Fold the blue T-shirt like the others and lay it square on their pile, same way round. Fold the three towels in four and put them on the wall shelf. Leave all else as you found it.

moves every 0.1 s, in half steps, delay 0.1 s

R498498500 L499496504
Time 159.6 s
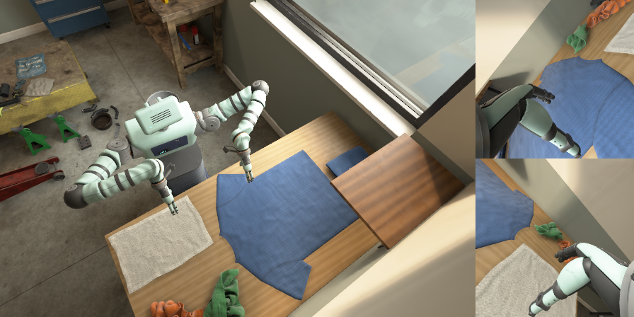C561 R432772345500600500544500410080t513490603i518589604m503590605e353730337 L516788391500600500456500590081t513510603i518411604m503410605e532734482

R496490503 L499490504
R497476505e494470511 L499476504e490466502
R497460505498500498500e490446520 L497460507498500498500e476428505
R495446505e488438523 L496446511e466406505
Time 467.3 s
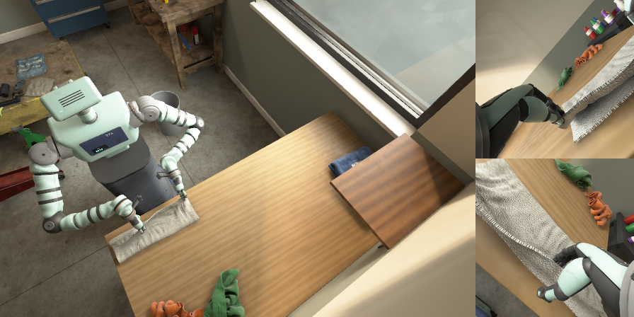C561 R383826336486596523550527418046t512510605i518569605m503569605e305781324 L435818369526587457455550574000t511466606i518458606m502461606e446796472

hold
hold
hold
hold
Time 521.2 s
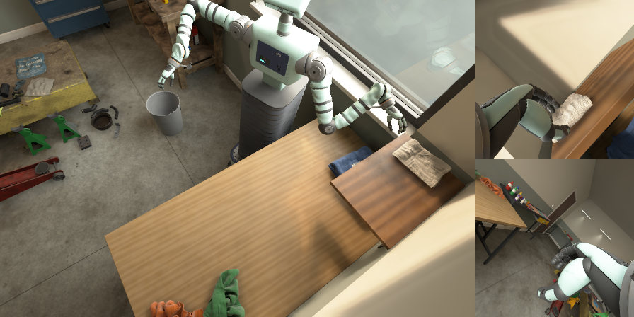C561 R406762511478594473440466427046t512510605i518569605m503569605e445702607 L694743430527580447465560572034t512484604i518438606m503437605e627770454

L477456509528510515500e600498608
L478460504528510515500e608480625
L479462498527510513500e608454625
L480464492529510512500e601428614
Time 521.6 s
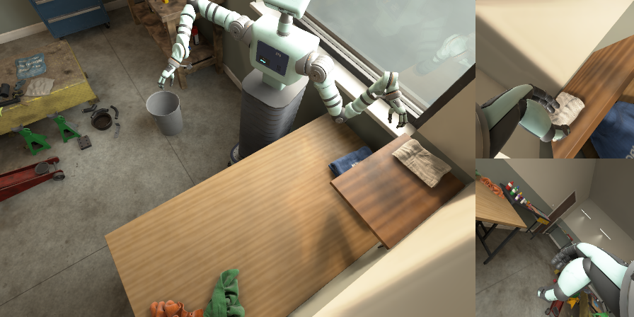C561 R406762511478594473440466427046t512510605i518569605m503569605e445702607 L689734432516592465466538586034t512484604i518438606m503437605e648768475

L479466488530510514500e593408593
L477464488527510513500
L477466488527510513500
L479468488527508513500
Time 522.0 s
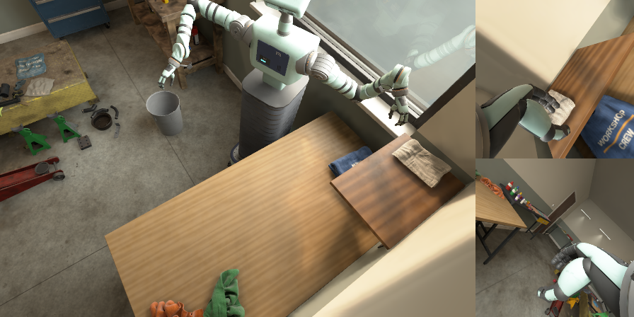C561 R407762511478594473440466427046t512510605i518569605m503569605e445703607 L684727432506599487469514594034t512484604i518438606m503437605e669749495

L486478491516504507500
hold
hold
hold
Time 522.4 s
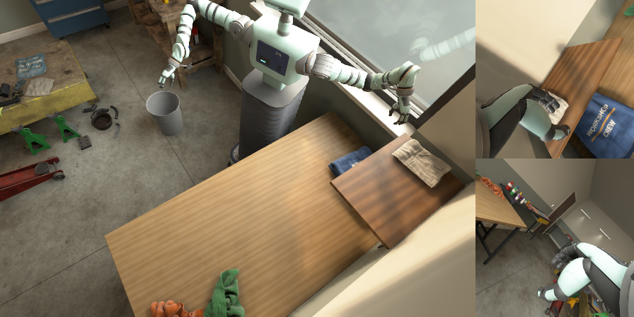C561 R406762511478594473440466427046t512510605i518569605m503569605e445702607 L681723430501600500472500596034t512484604i518438606m503437605e676735499

hold
hold
L500498498
L497498496
hold
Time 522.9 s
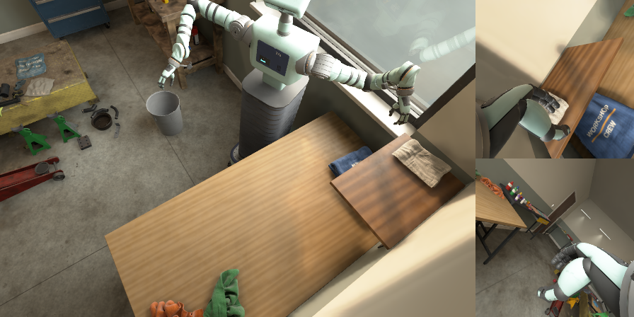C561 R406762511478594473440466427046t512510605i518569605m503569605e445702607 L681723430501600500473501596034t512484604i518438606m503437605e676736499

hold
L500498500
hold
B502497504
B505492511
B509486518
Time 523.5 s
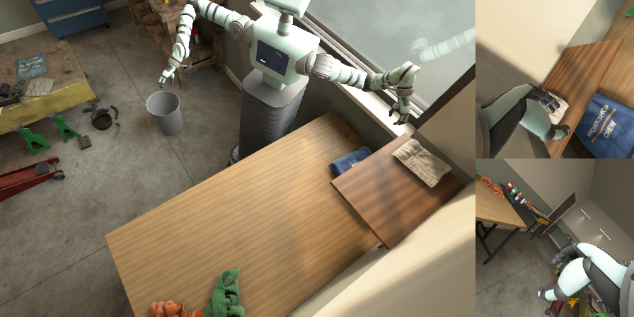C561 R407761510478594473441466427046t512510605i518569605m503569605e444702607 L681723431500600500472501596034t512484604i518438606m503437605e675736499

B514480526
B518475533
B521470540
B525465546
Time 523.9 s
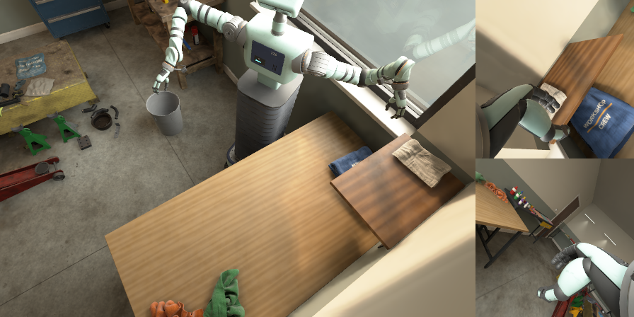C561 R399761499480594472447466423046t512510605i518569605m503569605e428703598 L679723441500600500465501594034t512484604i518438606m503437605e668735509

B529461553
B531458558
B534454563
B537451567
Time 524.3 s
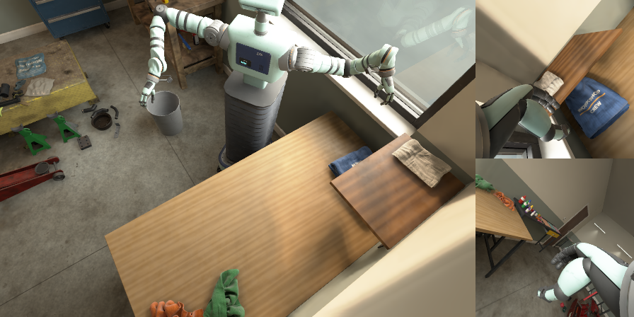C561 R385761475485594469459466415046t512510605i518569605m503569605e399703577 L671723461501600500450501587034t512484604i518438606m503437605e650736526

B539449570
B540447573
B542445576
B543444577
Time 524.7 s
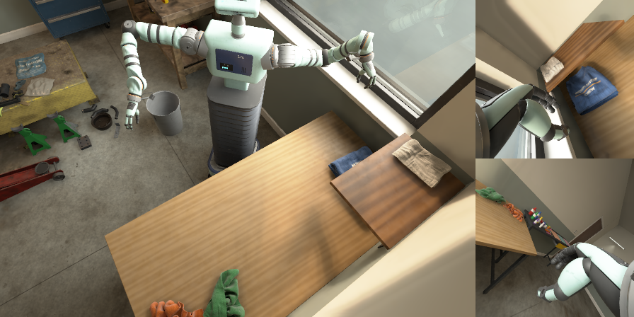C561 R374761438492594466478466409046t512510605i518569605m503569605e365703541 L656723487501600500433501574034t512484604i518438606m503437605e621736545

B543444577
B543444577
B542444577
B541445575
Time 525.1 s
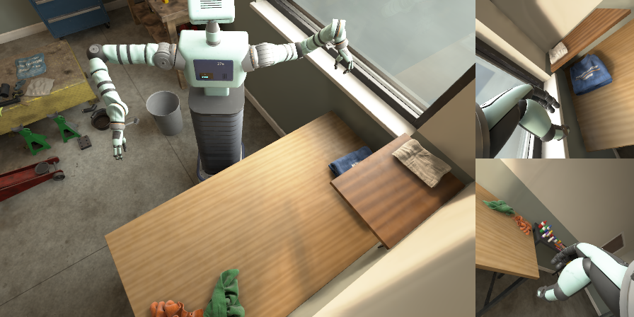C561 R370762396501594466501466406046t512510605i518569605m503569605e338703493 L632723510501600500417501556034t512484604i518438606m503437605e585736558

L504500497500500502500 B540447572
B538450569
L508502498 B536453565
B533456560
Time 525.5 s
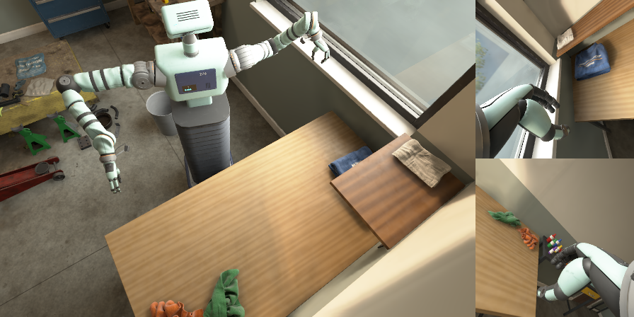C561 R376762356508594467522466409046t512510605i518569605m503569605e323702444 L606723526500600500407500536034t512484604i518438606m503437605e549735563

B530459556
B527463550
B523467544
B519472537
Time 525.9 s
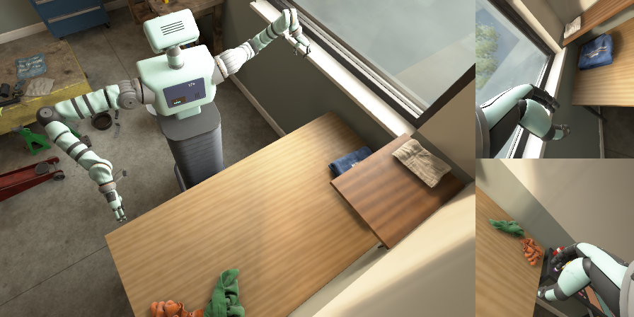C561 R387762327514594469537466414046t512510605i518569605m503569605e319702405 L584723534500600500402500520034t512484604i518438606m503437605e522736561

B516478530
B512483523
B508489515
B504494507
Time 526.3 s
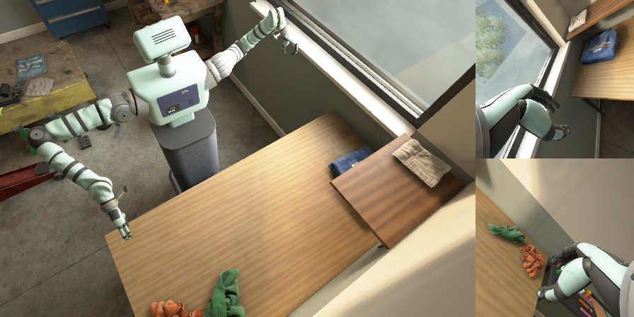C561 R395762311517594470546466418046t512510605i518569605m503569605e320702383 L571723536500600500400500510034t512484604i518438606m503437605e507736558

hold
hold
hold
hold
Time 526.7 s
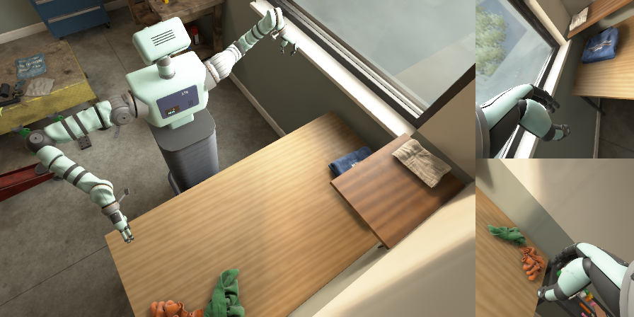C561 R397762310517594470547466418046t512510605i518569605m503569605e320702380 L570723537500600500400500509034t512484604i518438606m503437605e505736557

hold
hold
L503498495
L510504490500502500500
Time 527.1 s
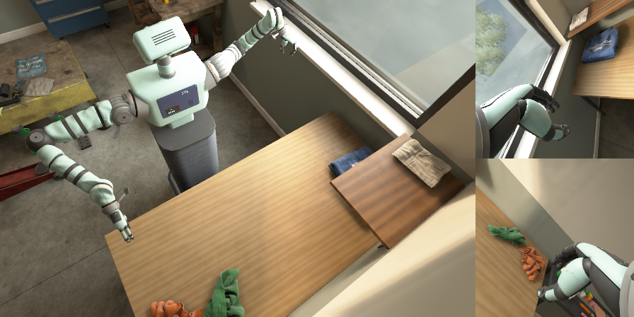C561 R397762310517594470547466418046t512510605i518569605m503569605e320702380 L570723537500600500400500509034t512484604i518438606m503437605e505736557

L522514477498504500500
L536524458496508499500e527518482
L548534437494512499500e536524474
L554548413490516502500
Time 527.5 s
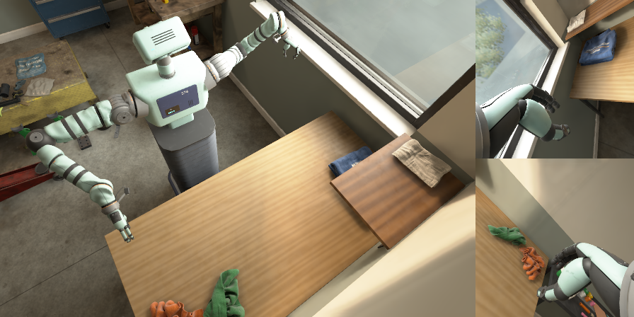C561 R396762310517594470547466418046t512510605i518569605m503569605e320702380 L575727532500600499401500512034t512484604i518438606m503437605e508738555

L553560389485520505500
L549566363481526508500e555546440
L542564336477530509500e562548426
L533556313477534509500e564544415
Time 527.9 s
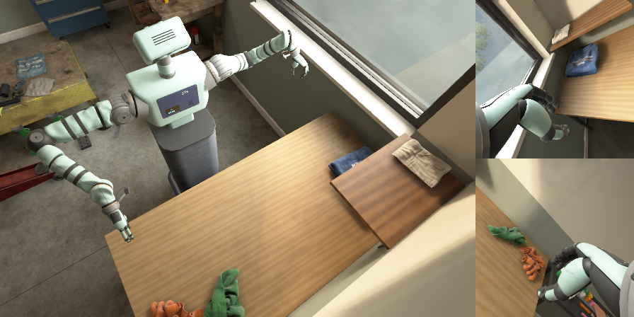C561 R397762310517594470547466418046t512510605i518569605m503569605e320702380 L586740508495599489404498527034t512484604i518438606m503437605e519746544

L518546292479538506500e566538405
L503532277482542502500e566528394
L485518268484542499500e564520387
L464504266485544497500e561508379
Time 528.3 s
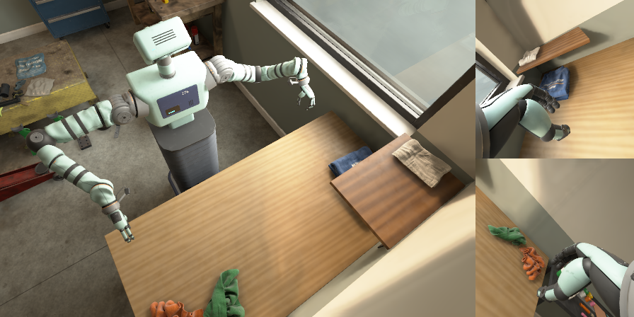C561 R397762310517594470547466418046t512510605i518569605m503569605e320702380 L589751463484596478415498553034t512484604i518438606m503437605e534753524

L438492272487546495500e554496376
L418480282488546492500e546484378
L404474301490544490500e539474382
L396470323491542488500e532464387
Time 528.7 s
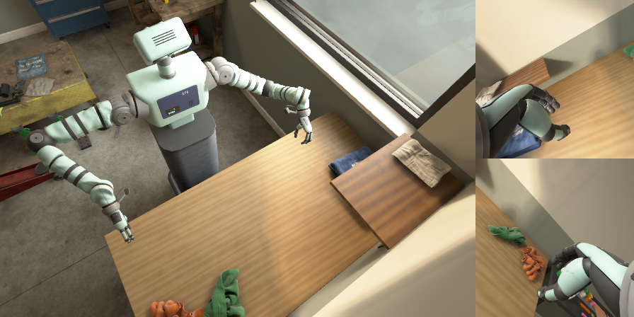C561 R397762309517594470547466418046t512510605i518569605m503569605e320702380 L577750413480595477438505578034t512484604i518438606m503437605e546751497

L395470348495540485500e526456397
L400472372496536482500e519450406
L407476395498532480500e514448419
L419478417498526480500e508448431
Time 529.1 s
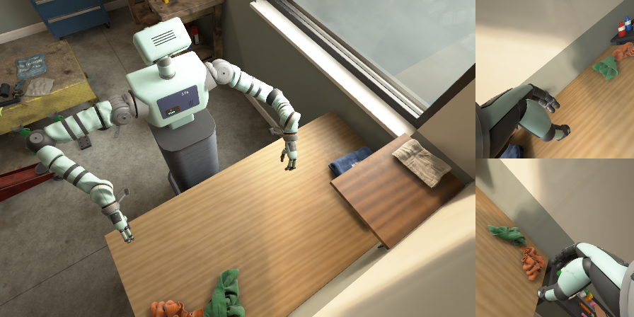C561 R397762309517594470547466418046t512510605i518569605m503569605e320702380 L555745379485597481465513593034t512484604i518438606m503437605e552741474

L431482435498522482500e504450442
L445486450499518484500e503454456
L458490464499514486500e501462463
L470492475500512488500e499472474
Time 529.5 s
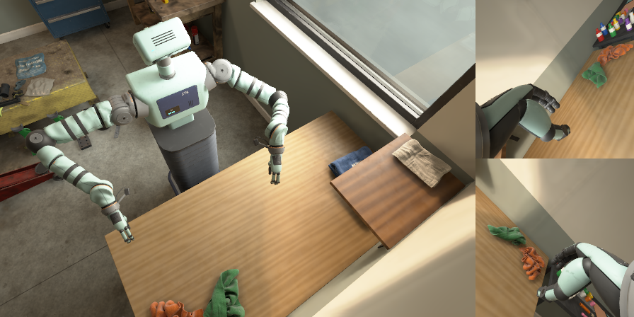C561 R397762309517594470547466418046t512510605i518569605m503569605e320702380 L540742363496598483483516597034t512484604i518438606m503437605e553730461

L483494485498508492500e498482482
L493494493e500490490
L498496500
L501496504500500500500
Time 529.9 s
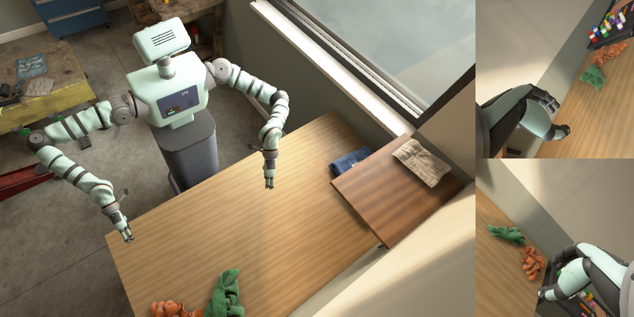C561 R397762309517594470547466418046t512510605i518569605m503569605e320702380 L535741359502598483490517598034t512484604i518438606m503437605e553725457

L501496504
hold
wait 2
L499498506
hold
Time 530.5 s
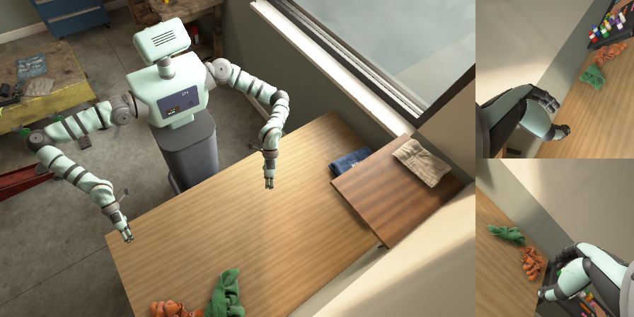C561 R397762309517594470547466418046t512510605i518569605m503569605e320702380 L535741359502598483490517598034t512484604i518438606m503437605e553725457

hold
hold
R500502502 L500502502
R500512502e500522500 L500512502e502510500
R498524502e500534500 L500526502e506520499
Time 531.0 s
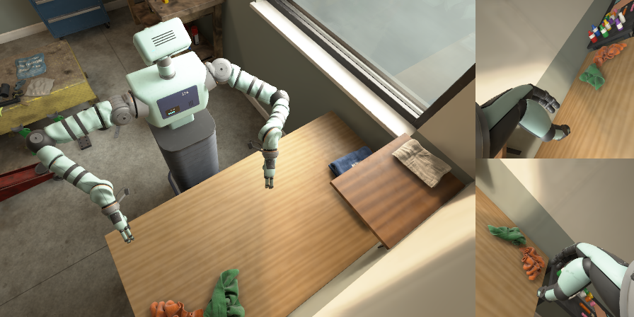C561 R397762309517594471547466418046t512510605i518569605m503569605e320703380 L535742359502598483490517598034t512484604i518438606m503437605e553725457

R499538504e500542500 L500536502e508532498
R500544502e502548498 L500544502e508540498
R502550502e501556496 L500552502e506546499
R500544502500500500500e502548498 L501546504e506540499
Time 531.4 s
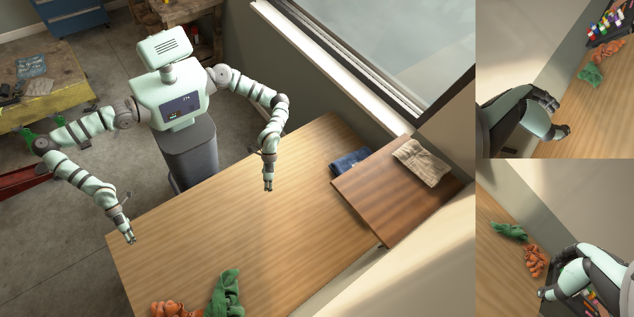C561 R396771309517594471547466418046t512510605i518569605m503569605e320712380 L535751359502599483490517598034t512484604i518438606m503437605e555732457

R498536502e502538498 L501538504500500500500e508536498
R499536504e502536498 L501536504e507538494
R501538504e503538495 L500538502e507538494
R500534502e503532495 L500534502e507534494
